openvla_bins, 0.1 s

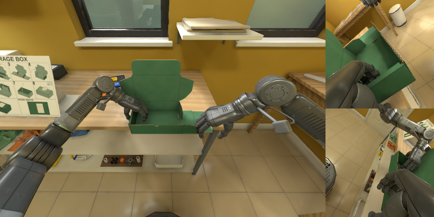R 176 98 438, 0 72 69, -100 -6 7, 50, tips 15 14 124, 21 79 125, 4 79 125, -12 80 122, -27 82 109. L -131 55 609, 3 72 69, -100 1 3, 51, tips 15 -14 125, 21 -79 125, 4 -80 125, -13 -81 122, -27 -82 110. Base. Head 0 35. Camera 1277, 0 -72 -69

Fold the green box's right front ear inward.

128 137 138 128 127 128 134 128 128 128 128 128 128 128 128 128 128 128 128 128 128 128 128 128 128 128 128 128 151 128 128 128 128 128 128 128 128 128 128 128 128 128 128 128 128 128 128 128 128
